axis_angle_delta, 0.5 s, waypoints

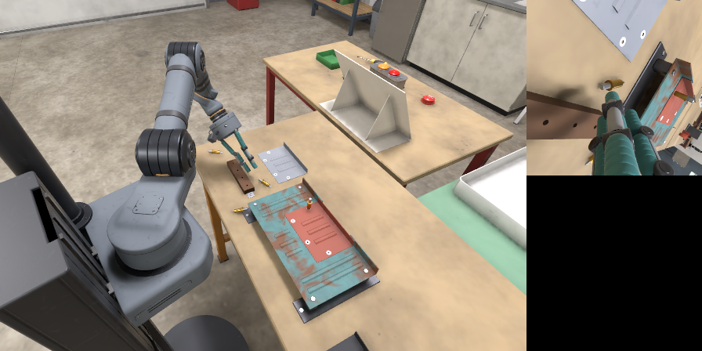R 481 237 65, 14 -68 -72, 91 -20 36, 21. Base. Camera 28 -405 802, 44 55 -71, 78 -62 -1

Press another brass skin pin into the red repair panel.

position: 0.3 -0.5 -1.7; rotation: -0.28 0.44 0.85 1.6
base: 0.0 0.0 0.0
